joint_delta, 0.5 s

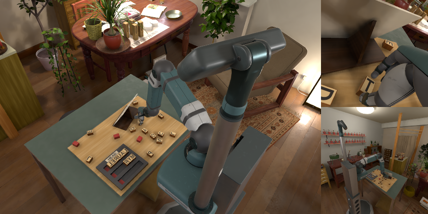R joints 19 67 103 -28 18, 588 -160 39, 11 16 -98, 83 -55 0, 21, tips 15 22 125, 15 73 125, 6 44 74. Torso joints 800. Base. Camera -179 559 1247, 45 -53 -72, -75 -66 3

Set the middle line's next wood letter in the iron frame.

R499505495499500482t500508499i500492499m500500497 B500500500
